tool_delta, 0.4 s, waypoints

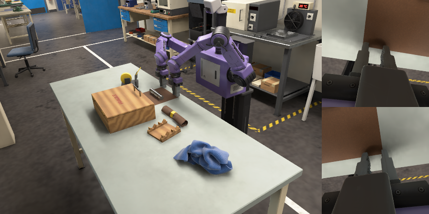R -41 746 1662, 0 100 0, -51 0 86, 24. L 44 747 1515, 0 100 0, -50 0 86, 26. Base. Camera 1644, -4 48 87, 100 8 0

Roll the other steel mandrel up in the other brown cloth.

R500495505501499501500 L500497503 B500500500
